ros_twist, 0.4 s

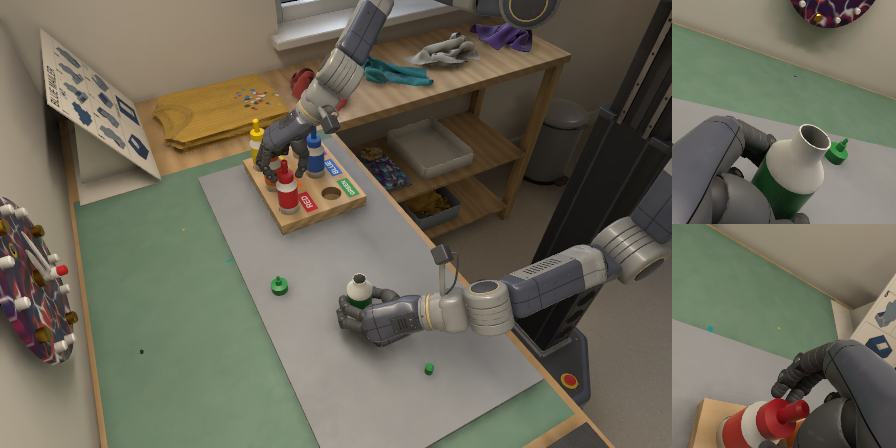R 576 -283 137, 1 -1 -100, 94 -35 2, 37, tips 15 21 124, 24 73 126, 6 73 125, -10 41 63, -22 39 58. L 571 10 55, 15 -85 -50, -98 -18 0, 27, tips 16 -23 124, 24 -63 125, 7 -68 125, -10 -40 66, -21 -39 59. Base. Camera 805 423 731, -31 -63 -71, -89 45 -1

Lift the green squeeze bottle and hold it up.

right_twist: {linear: {x: 0.000, y: 0.007, z: 0.080}, angular: {x: 0.00, y: 0.00, z: 0.00}}
right_gripper: {position: 0.038}
right_thumb: {thumb_x: 0.000, thumb_y: 0.000, thumb_z: 0.000}
right_index: {index_x: 0.000, index_y: 0.000, index_z: 0.000}
right_middle: {middle_x: 0.000, middle_y: 0.000, middle_z: 0.000}
right_ring: {ring_x: 0.000, ring_y: -0.003, ring_z: 0.004}
right_little: {little_x: 0.000, little_y: 0.000, little_z: 0.000}
left_twist: {linear: {x: 0.000, y: 0.000, z: 0.000}, angular: {x: 0.00, y: 0.00, z: 0.00}}
left_gripper: {position: 0.010}
left_thumb: {thumb_x: 0.002, thumb_y: -0.027, thumb_z: -0.005}
left_index: {index_x: -0.002, index_y: 0.007, index_z: -0.002}
left_middle: {middle_x: -0.002, middle_y: 0.011, middle_z: -0.001}
left_ring: {ring_x: 0.000, ring_y: -0.003, ring_z: -0.006}
left_little: {little_x: 0.001, little_y: 0.001, little_z: -0.004}
cmd_vel: {linear: {x: 0.000, y: 0.000}, angular: {z: 0.000}}
